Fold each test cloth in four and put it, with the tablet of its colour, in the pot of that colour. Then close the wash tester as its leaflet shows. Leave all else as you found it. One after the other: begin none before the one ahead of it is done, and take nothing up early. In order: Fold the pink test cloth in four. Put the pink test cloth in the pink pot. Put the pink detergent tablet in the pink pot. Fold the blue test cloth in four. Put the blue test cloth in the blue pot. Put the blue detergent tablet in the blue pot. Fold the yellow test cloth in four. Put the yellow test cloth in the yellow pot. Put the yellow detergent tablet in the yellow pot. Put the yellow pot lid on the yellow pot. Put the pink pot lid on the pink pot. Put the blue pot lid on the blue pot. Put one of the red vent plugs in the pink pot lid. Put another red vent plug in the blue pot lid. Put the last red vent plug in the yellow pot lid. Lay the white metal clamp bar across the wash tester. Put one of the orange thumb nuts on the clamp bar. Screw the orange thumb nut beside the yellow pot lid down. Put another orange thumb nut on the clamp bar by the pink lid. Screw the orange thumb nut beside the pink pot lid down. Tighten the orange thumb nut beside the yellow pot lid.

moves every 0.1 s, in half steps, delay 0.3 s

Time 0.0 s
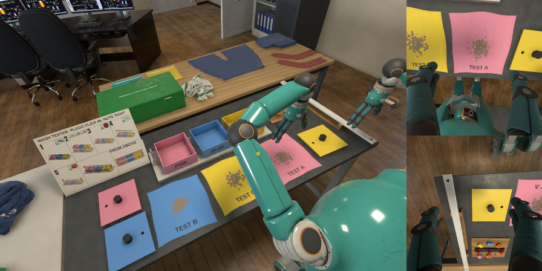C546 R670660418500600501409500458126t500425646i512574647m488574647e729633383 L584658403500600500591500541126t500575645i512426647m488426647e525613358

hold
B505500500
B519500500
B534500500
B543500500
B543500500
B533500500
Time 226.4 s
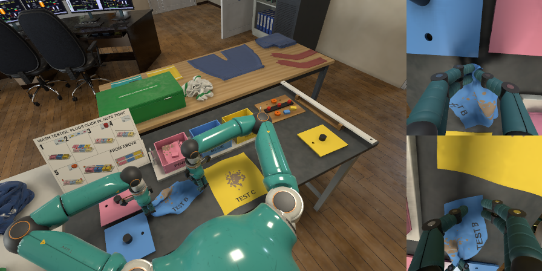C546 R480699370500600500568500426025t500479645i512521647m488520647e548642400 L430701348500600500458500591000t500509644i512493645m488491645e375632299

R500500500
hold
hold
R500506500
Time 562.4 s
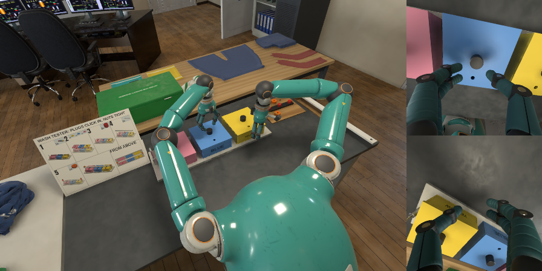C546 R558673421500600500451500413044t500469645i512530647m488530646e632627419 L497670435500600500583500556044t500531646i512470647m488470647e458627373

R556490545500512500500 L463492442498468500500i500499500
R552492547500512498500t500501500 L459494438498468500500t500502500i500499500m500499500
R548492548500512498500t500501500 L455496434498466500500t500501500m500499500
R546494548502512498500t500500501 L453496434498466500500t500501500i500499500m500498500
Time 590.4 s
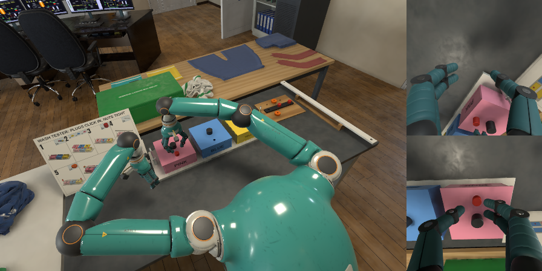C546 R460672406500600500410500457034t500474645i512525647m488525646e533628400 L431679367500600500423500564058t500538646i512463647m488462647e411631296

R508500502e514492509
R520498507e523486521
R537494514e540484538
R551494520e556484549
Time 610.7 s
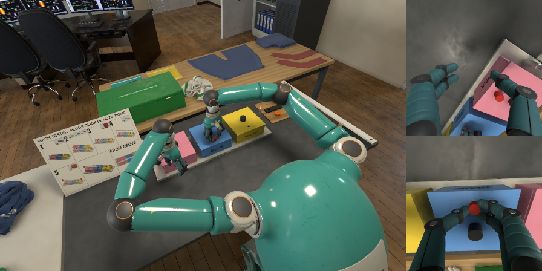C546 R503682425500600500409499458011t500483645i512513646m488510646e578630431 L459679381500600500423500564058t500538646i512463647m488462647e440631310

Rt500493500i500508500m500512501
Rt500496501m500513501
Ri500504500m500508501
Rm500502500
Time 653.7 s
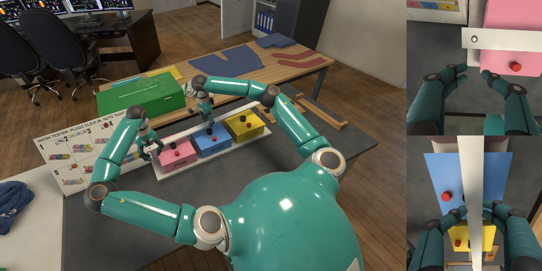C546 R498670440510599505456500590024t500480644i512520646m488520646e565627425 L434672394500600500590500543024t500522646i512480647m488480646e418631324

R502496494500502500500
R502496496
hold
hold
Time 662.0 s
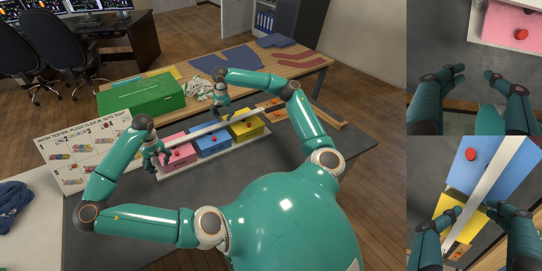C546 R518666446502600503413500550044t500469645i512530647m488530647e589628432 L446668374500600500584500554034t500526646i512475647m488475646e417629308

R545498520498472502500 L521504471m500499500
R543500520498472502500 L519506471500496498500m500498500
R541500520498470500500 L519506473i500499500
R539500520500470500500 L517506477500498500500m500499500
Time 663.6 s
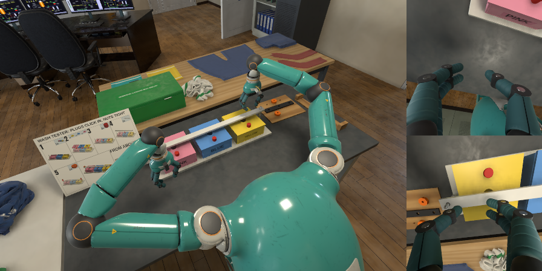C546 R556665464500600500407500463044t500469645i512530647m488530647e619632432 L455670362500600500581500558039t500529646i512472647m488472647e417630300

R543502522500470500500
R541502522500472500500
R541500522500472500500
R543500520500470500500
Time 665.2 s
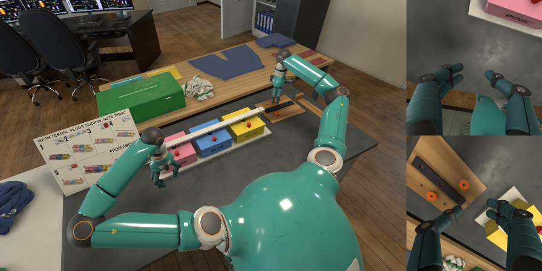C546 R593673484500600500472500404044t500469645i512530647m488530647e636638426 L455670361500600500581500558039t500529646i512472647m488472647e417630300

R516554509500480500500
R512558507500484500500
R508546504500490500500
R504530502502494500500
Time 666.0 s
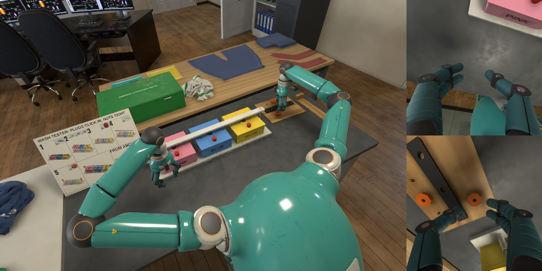C546 R600691488500600500499500400044t500469645i512530647m488530647e640644426 L455670361500600500581500558039t500529646i512472647m488472647e417630300

hold
R500504500
R500512500
R502524500
R502534502t500501500i500499500m500499500
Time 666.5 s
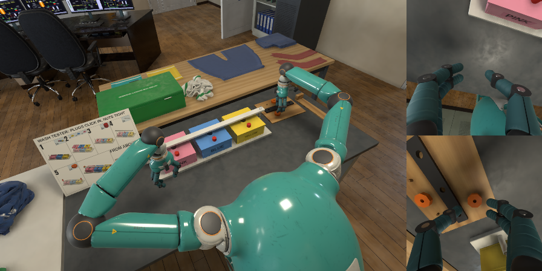C546 R600692488500600500499500400044t500469645i512530647m488530647e640644426 L455670361500600500581500558039t500529646i512472647m488472647e417630300

R502538500
R500536500e502504500
R500528500
R498518500
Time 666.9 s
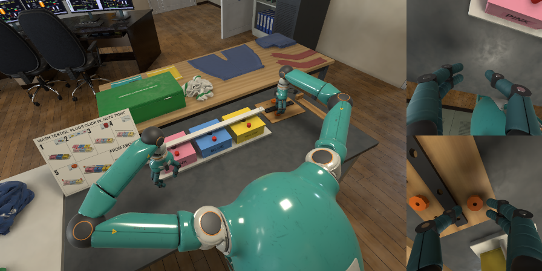C546 R600697489500600500498500400043t500469645i512530647m488530647e641646426 L455670361500600500581500558039t500529646i512472647m488472647e417630300

hold
hold
hold
R500502500t500502500i500498500m500498500
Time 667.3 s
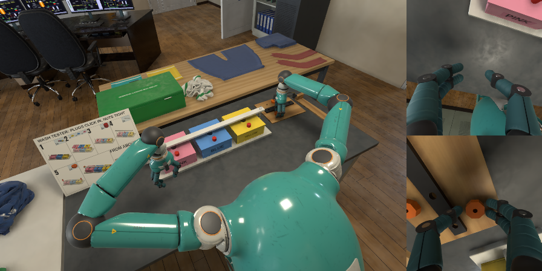C546 R600703488500600500499500400042t500470645i512529647m488529647e641646426 L455670361500600500581500558039t500529646i512472647m488472647e417629300

R498504500t500507499i500494499m500494499
Rt500503500i500497500m500497500
Rt500499500i500501500m500501500
Rt500502501i500497501m500497501
Rt500504500i500496500m500496500
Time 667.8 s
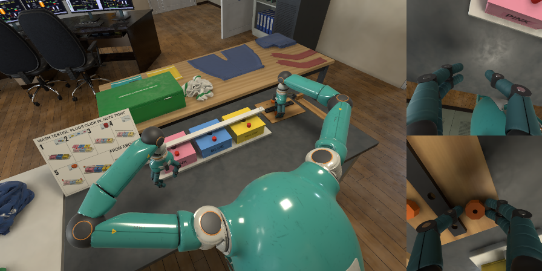C546 R600703488500600500498500400035t500474645i512526646m488526646e641646426 L455670361500600500581500558039t500529646i512472647m488472647e417629300

Ri500495500
R500502500t500505500i500494500m500495500
Rt500499500i500499500m500495500
Rt500501500m500499500
Rt500509497i500493498m500495498
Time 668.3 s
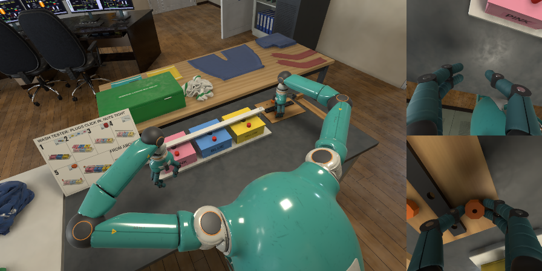C546 R600703488500600500498500400029t500476646i512523647m488522647e641646426 L455670361500600500581500558039t500529646i512472647m488472647e417629300

Rt500518494i500488496m500489496
Rt500522491i500483494m500484494
hold
Ri500482494m500484494
hold
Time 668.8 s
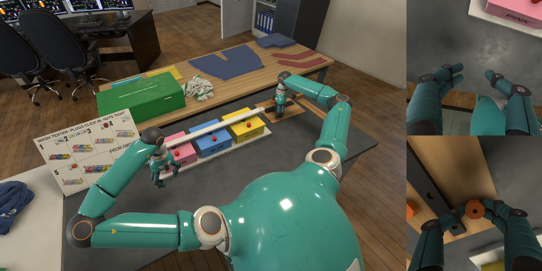C546 R600703488500600500498500400026t500479645i512522646m488521646e641646426 L455670361500600500581500558039t500529646i512472647m488472647e417629300

hold
R500496500
R500492500
R500486500
R500482500
R500476500
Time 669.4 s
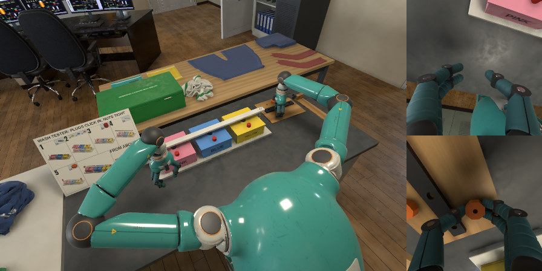C546 R600703488500600500498500400025t500479645i512522646m488521646e641646426 L455670361500600500581500558039t500529646i512472647m488472647e417629300

R500470500
R498474502500498500500
R498478500498494500500
R496468498498490500500
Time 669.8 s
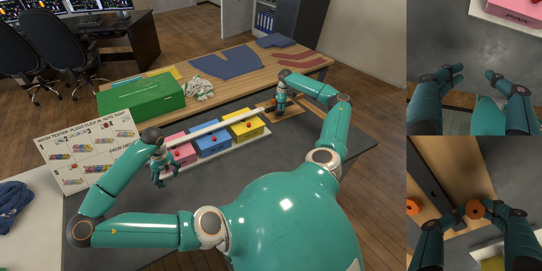C546 R600698488500600500498500400025t500479645i512522646m488521646e641645425 L455670361500600500581500558039t500529646i512472647m488472647e417629300

R494454498500488500500
R490444496500486500500
R486442493500482500500
R482446493500480500500
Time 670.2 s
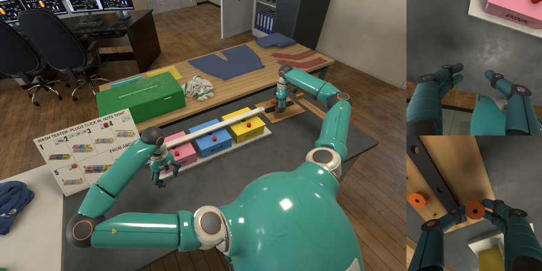C546 R599692488500600500504500400025t500479645i512522646m488521646e639643426 L455670362500600500581500558039t500529646i512472647m488472647e417629300

R480450491500482500500
R480458489500482500500e488480501
R478464489500480500500
R475466487500480500500
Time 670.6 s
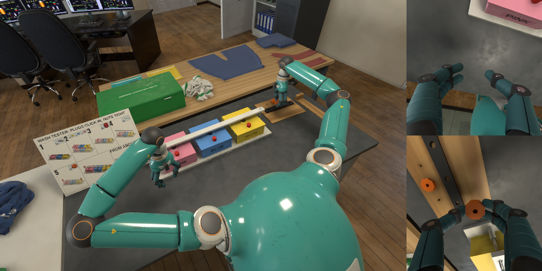C546 R596679487500600500517500401025t500479645i512522646m488521646e637640427 L455670361500600500581500558039t500529646i512472647m488472647e417629300

R471470483500478500500
R467474480498478500500
R465476478498478500500
R461480476500478500500
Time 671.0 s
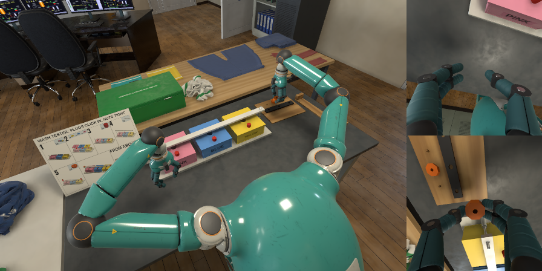C546 R591671484500600500532500405025t500479645i512522646m488520646e634637427 L455670361500600500581500558039t500529646i512472647m488472647e417630300

R459482474500478500500
R457488474500478500500
R457492476500478500500
R453494474498478502500
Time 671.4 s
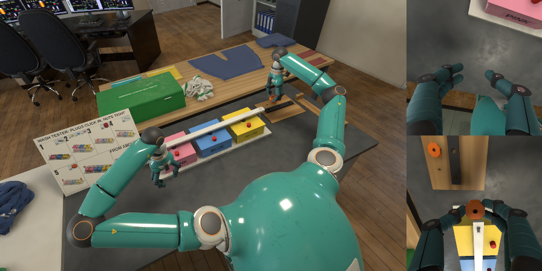C546 R583667479500600500547500412025t500479645i512522646m488520646e631635428 L455670361500600500581500558039t500529646i512472647m488472647e417630300

R451496474498480502500
R455498474500482500500e482492505
R459498476500484500500
R471498485500488500500
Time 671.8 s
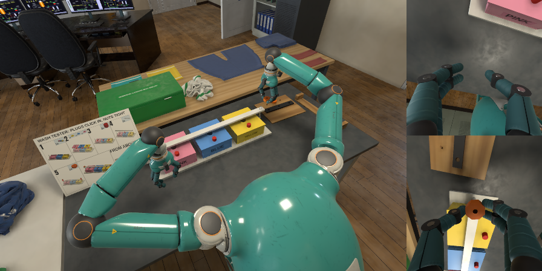C546 R574665473500600500561500421025t500479645i512522646m488520646e627635430 L455670361500600500581500558039t500529646i512472647m488472647e417630300

R482500491500492500500
R492500496
hold
hold
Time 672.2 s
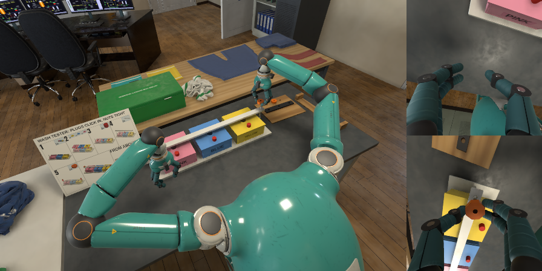C546 R566664469500600500569500428025t500479645i512522646m488520646e624634431 L455670361500600500581500558039t500529646i512472647m488472647e417630300

hold
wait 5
R504504502
R508506504
R512510507
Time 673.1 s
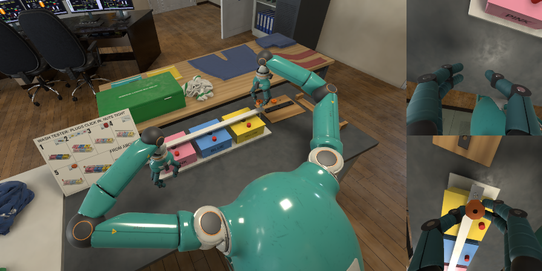C546 R565664468500600500570500429025t500479645i512522646m488520646e624634431 L455670361500600500581500558039t500529646i512472647m488472647e417630300

R512514507
R508516506
R506516504
R504514500
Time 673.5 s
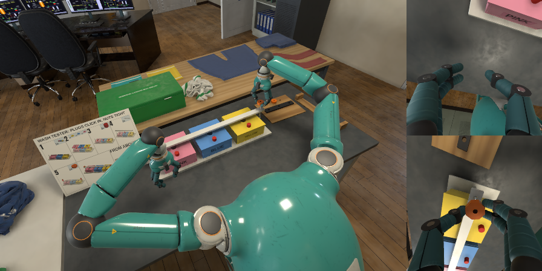C546 R567667469500600500570500428025t500479645i512522646m488520646e625635431 L455670361500600500581500558039t500529646i512472647m488472647e417630300

R502510500
R500504500
hold
hold
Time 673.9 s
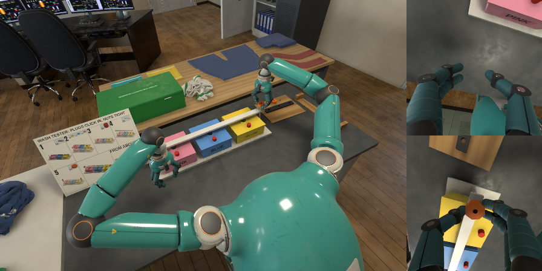C546 R568670470500600500570500429025t500479645i512522646m488520646e627637430 L455670361500600500581500558039t500529646i512472647m488472647e417630300

R500502500
R500506500
R500508500
R500506500
R500504500
R500504500
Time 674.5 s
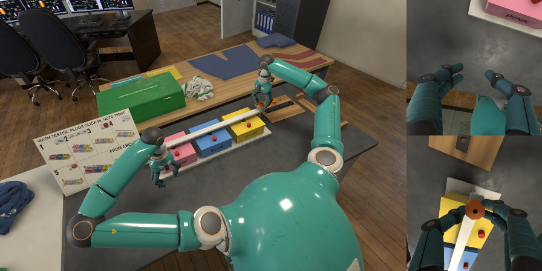C546 R568671470500600500570500429025t500479645i512522646m488520646e627637430 L455670361500600500581500558039t500529646i512472647m488472647e417630300

R500504500
hold
R500502500
hold
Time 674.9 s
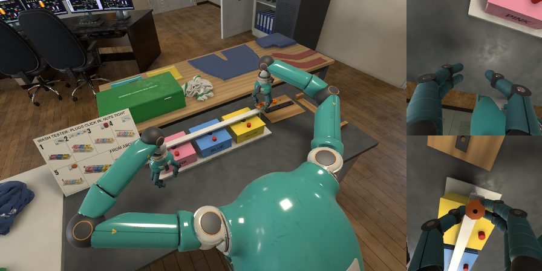C546 R568672470500600500570500428025t500479645i512522646m488520646e627637430 L455670361500600500581500558039t500529646i512472647m488472647e417630300

hold
hold
hold
R500500500
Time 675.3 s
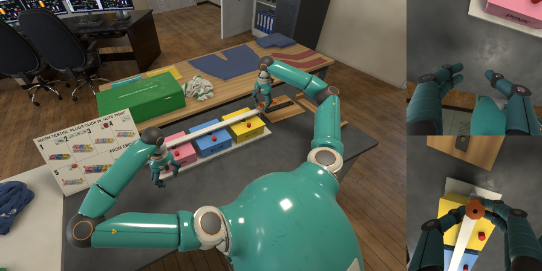C546 R568672470500600500570500428025t500479645i512522646m488520646e627638430 L455670361500600500581500558039t500529646i512472647m488472647e417630300

R500502500
R500504500
R500506500
hold
R500504500
hold
R500506500
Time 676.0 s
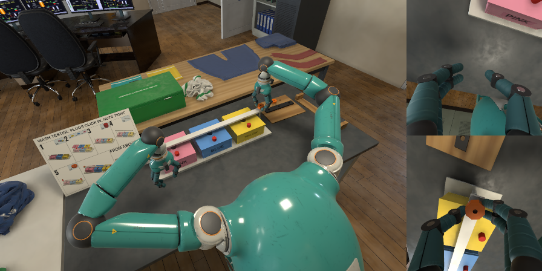C546 R568673470500600500570500428025t500479645i512522646m488520646e627638430 L455670361500600500581500558039t500529646i512472647m488472647e417630300

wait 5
R500506500500544500500
R500506500500588500500e504492496
R500506500500602500500
R500506500500604500500
R500506500500606500500
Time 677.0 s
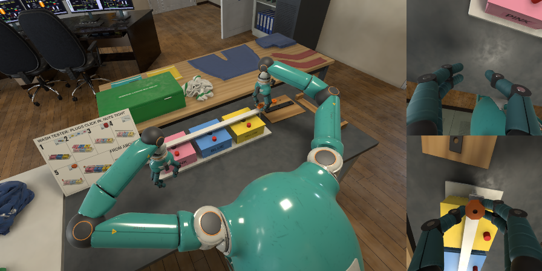C546 R568673470500600500544500410025t500479645i512522646m488520646e628637430 L455670361500600500581500558039t500529646i512472647m488472647e417630300

R500506498500606498500
R498506498500606498500e500494498
R498506500500604500500
R498506500500604500500
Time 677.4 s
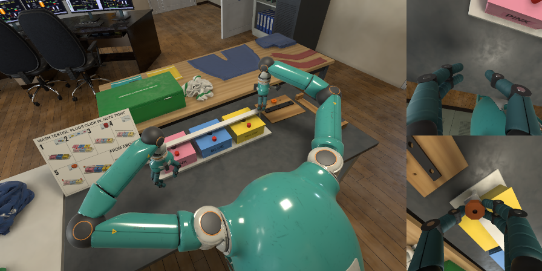C546 R568673470500600500468500405025t500479645i512521646m488520646e628637430 L455670361500600500581500558039t500529646i512472647m488472647e417630300

R498506500500606500500
R498506500500606500500e500490498
R496504500500604500500
R496504500500606500500
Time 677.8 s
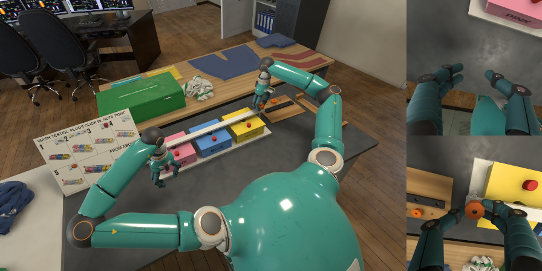C546 R569673470500600500410500456025t500478645i512521646m488520646e628636430 L455670361500600500581500558039t500529646i512472647m488472647e417630300

R496506500500598500500
R496504500500562500500m500486496
hold
hold
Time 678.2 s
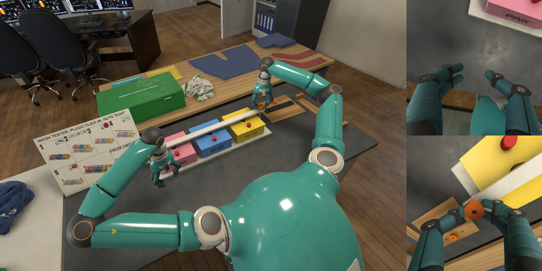C546 R569673470500600500405500530025t500478645i512521646m488519645e628635429 L455670361500600500581500558039t500529646i512472647m488472647e417630300

hold
R500504500
R504504500500508500500
R504506500500544500500
R502506498500582498500e500492498
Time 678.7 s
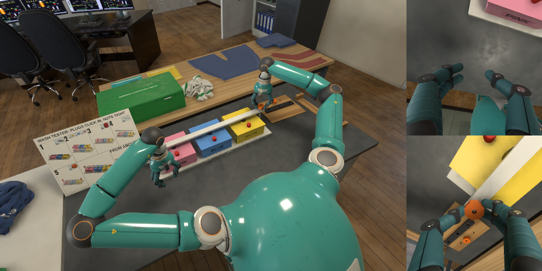C546 R569673470500600500408500539025t500478645i512521646m488519646e628635429 L455670361500600500581500558039t500529646i512472647m488472647e417630300

R502504498498602498500
R502506498498606500500
R500506498500606500500
R500506498500606498500e500494498
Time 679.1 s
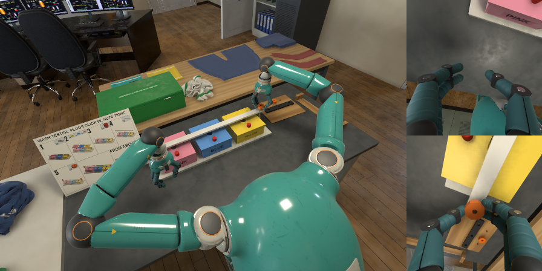C546 R569673470500600500439500579025t500478645i512521646m488520646e629633429 L455670361500600500581500558039t500529646i512472647m488472647e417630300

R500506498498606498500
R500504498498606498500
R500506500500604498500
R500506500500604500500e500492498
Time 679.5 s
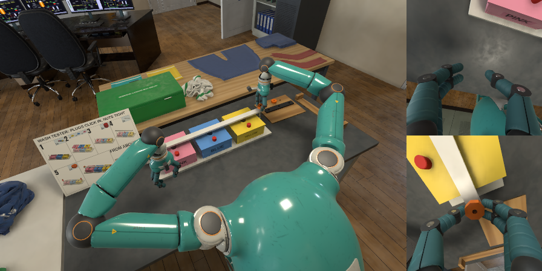C546 R569673470500600500513500599025t500478645i512521646m488520646e629633428 L455670361500600500581500558039t500529646i512472647m488472647e417630300

R500506500500606500500
R498506500500606500500
R498506500498606500500
R500506502498598500500e498492498
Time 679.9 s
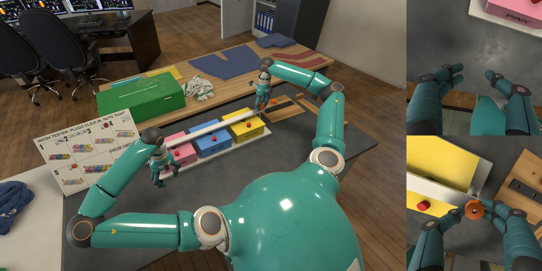C546 R569673469500600501579500561025t500478645i512521646m488520646e629631428 L455670361500600500581500558039t500529646i512472647m488472647e417629300

R500506502500562498500
hold
R500504500500504500500
hold
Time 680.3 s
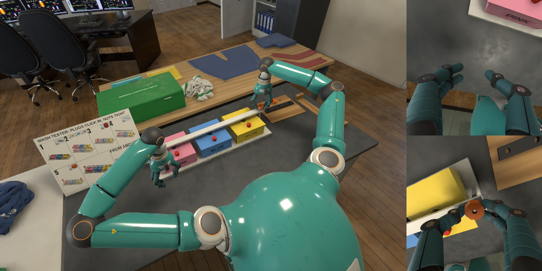C546 R568673470500600500600500501025t500478645i512521646m488520646e628630428 L455670361500600500581500558039t500529646i512472647m488472647e417629300

hold
Rt500511497i500492498m500493498
Rt500499500i500499500m500499500
Rt500499500i500501500m500501500
Rt500498500i500502500m500503500
Rt500497500i500504500m500504500
Rt500494500i500506500m500507500
Rm500506500
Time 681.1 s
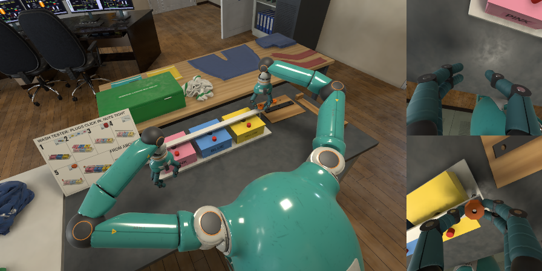C546 R568673470500600500600500499029t500476645i512522646m488521646e628630428 L455670361500600500581500558039t500529646i512472647m488472647e417629300

hold
hold
hold
R500500500500478500500
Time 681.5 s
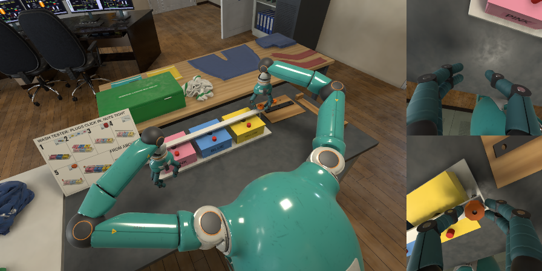C546 R568674470500600500600500499040t500470645i512528646m488528646e628630428 L455670361500600500581500558039t500529646i512472647m488472647e417629300

R500500500500436500500
R500500500498406500500
R500500500498396500500
R500500500500396502500e502504500
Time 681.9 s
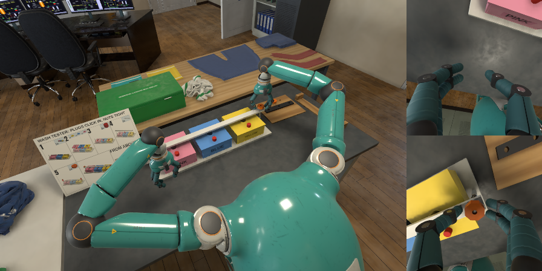C546 R568674470500600500598500521042t500470645i512529646m488529646e629631428 L455670361500600500581500558039t500529646i512472647m488472647e417629300

R500498500500396502500
R500498500500396500500
R500498500500396500500
R500500502500396500500e500500500
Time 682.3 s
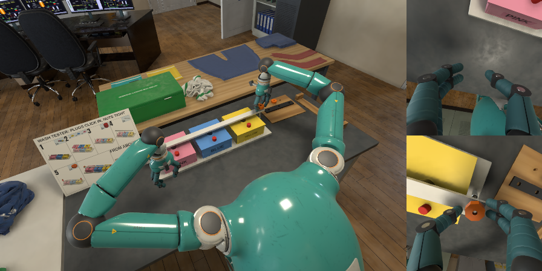C546 R568674470500600500554500584042t500470645i512529646m488529646e629632428 L455670361500600500581500558039t500529646i512472647m488472647e417630300

R500498502498396500500
R500498500498396500500
R502500500500396500500
R500500500500396502500e502502500
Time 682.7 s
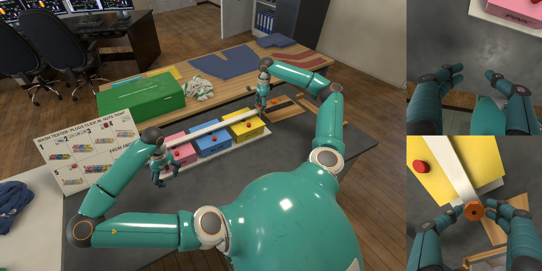C546 R568673470500600500479500598042t500470645i512529646m488529646e628633429 L455670361500600500581500558039t500529646i512472647m488472647e417630300

R500498500500396502500
R500498500500396500500
R500500500500396500500
R500498500498396500500e498500500
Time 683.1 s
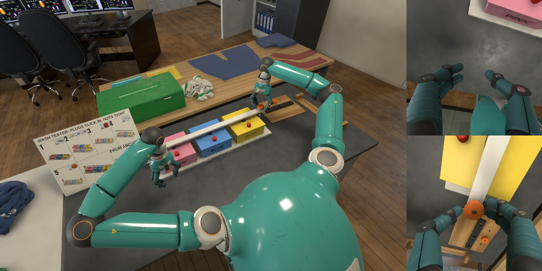C546 R568673470500600500416500555042t500470645i512529646m488529646e628634429 L455670361500600500581500558039t500529646i512472647m488472647e417629300

R500498500500396500500
R500498500500396500500
R502500500500396500500
R500500500500396500500
